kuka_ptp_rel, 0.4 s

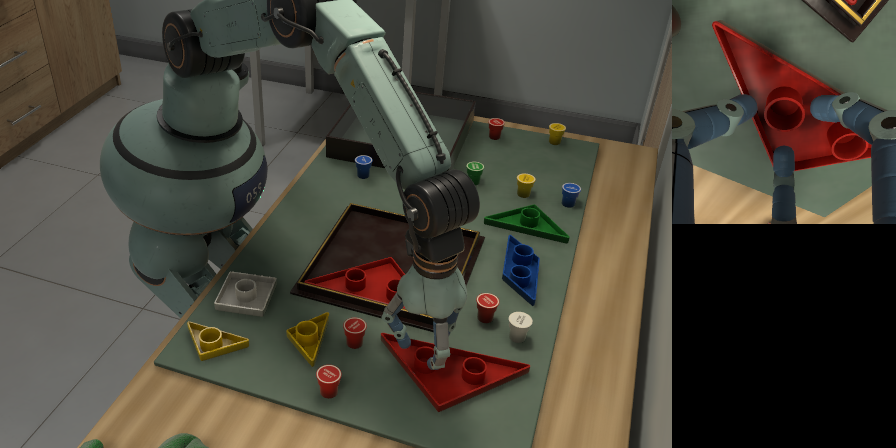R joints 34 51 65 6 57 -41, 509 -356 57, 0 0 -100, 100 7 0, 46, tips 0 -31 146, 26 16 146, -27 16 147. Torso joints 239. Base. Camera 675 -1141 857, -29 75 -59, 93 37 0

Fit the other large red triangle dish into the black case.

PTP_REL {A1 0.06, A2 0.25, A3 -0.18, A4 0.02, A5 -0.05, A6 -0.08}
GRIP(46.8)
